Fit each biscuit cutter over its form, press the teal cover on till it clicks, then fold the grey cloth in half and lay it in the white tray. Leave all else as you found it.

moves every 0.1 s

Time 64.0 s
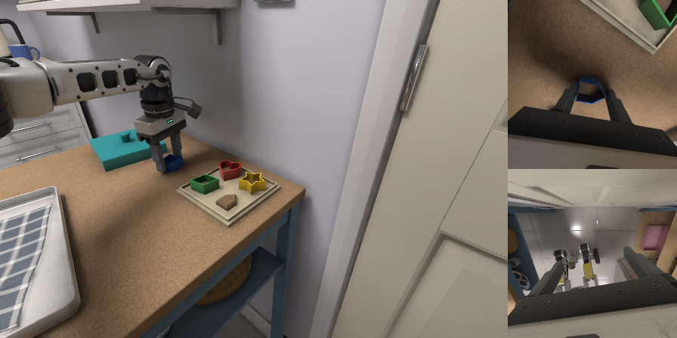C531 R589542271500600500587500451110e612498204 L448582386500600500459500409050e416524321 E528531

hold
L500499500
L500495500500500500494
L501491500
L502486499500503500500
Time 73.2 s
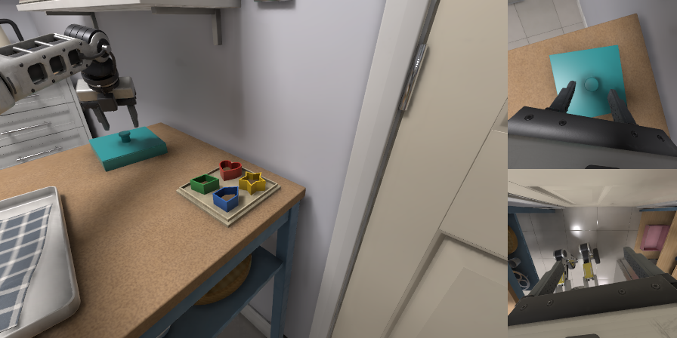C531 R589542271500600500587500451110e612498204 L413566408488592537595500530060e409526317 E528531

L498512505
L498515507
L498517507
L498515506
L498511504
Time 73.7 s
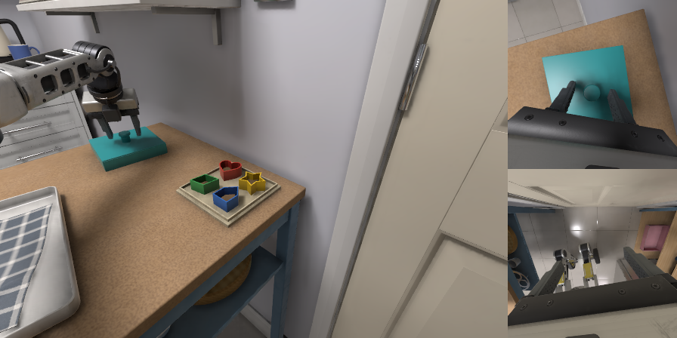C531 R589542271500600500587500451110e612498204 L411573411488592537595500530060e411529319 E528531

L499507503
hold
hold
L500500500500500500460
L500501500500500500460
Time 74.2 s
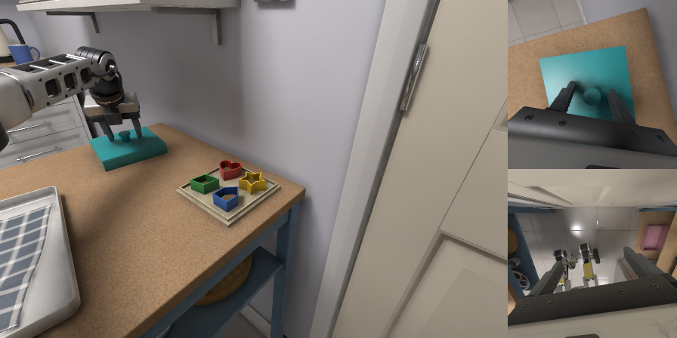C531 R589542271500600500587500451110e612498204 L411575412488592537595500530054e412529320 E528531

L500501500500500500461
L500500500
hold
L500496500
L500491500
L503483498
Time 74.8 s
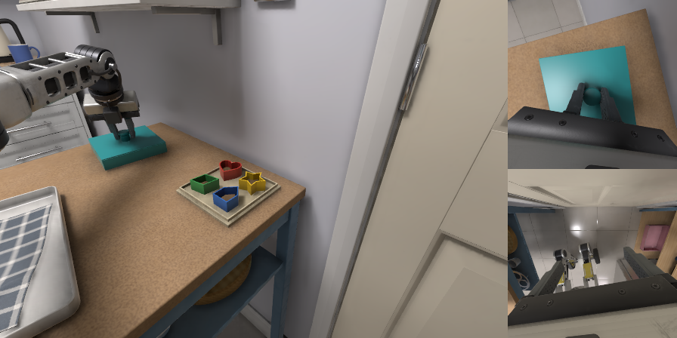C531 R589542271500600500587500451110e612498204 L411574412488592537595500530029e412529320 E528531

L506479494e496490495
L512480486501499500500e487490490
L518485478500498500500
L525491470
L531496465500498500500
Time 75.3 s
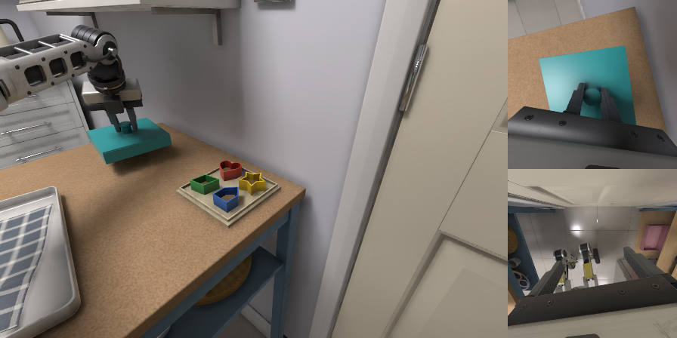C531 R589542271500600500587500451110e612498204 L419565403487592537595500532029e405526314 E528531

L533499462500497500500
L534500462
L534500462499498499500
L534500461499497499500
L533500461499497500500
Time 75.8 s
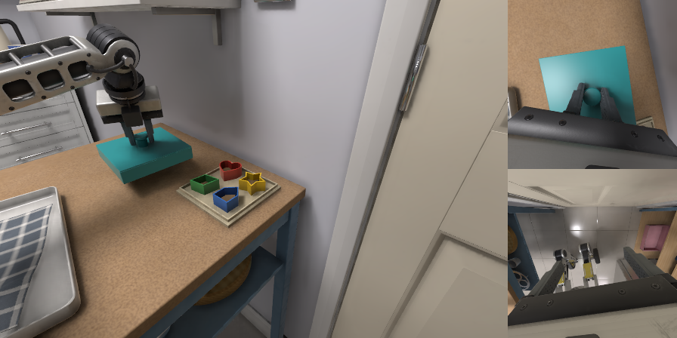C531 R589542271500600500587500451110e612498204 L437565382486592537593500536029e398529309 E528531

L534500462499498500500
L534500462499498500500e502494501
L534500462499497500500
L534499462500497500500
L534499462500498500500
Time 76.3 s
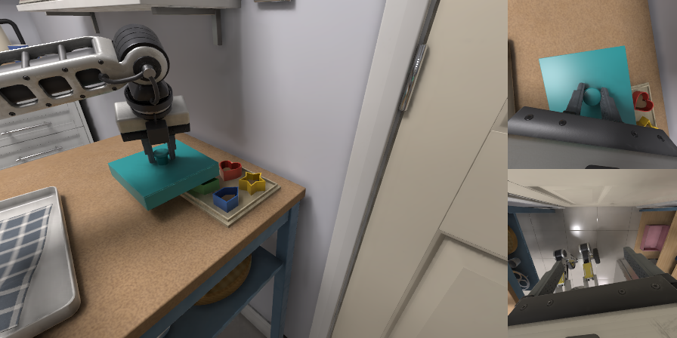C531 R589542271500600500587500451110e612498204 L453565364484592536591500540029e400526310 E528531

L532498464499498499500
L528497468499498499500
L521497476499498500500
L515497484e510488505
L508498492e506492502
